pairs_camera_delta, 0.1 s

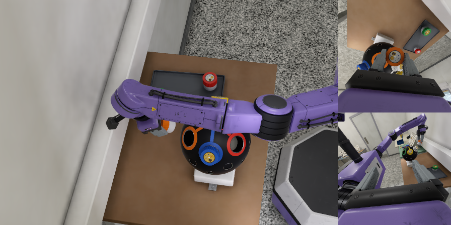R 333 -550 1655, -13 91 -40, -97 -2 26, 94. L -26 29 1528, 32 30 90, -17 -92 36, 46. Base. Camera 1585, -9 -53 -85

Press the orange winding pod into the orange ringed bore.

R: position x=+0 y=+0 z=+0 | L: position x=+25 y=+35 z=-22 rotation rx=+0.7 ry=+3.2 rz=-3.5 grip=-10 | base forward=+0 left=+0 turn_left=+0.0
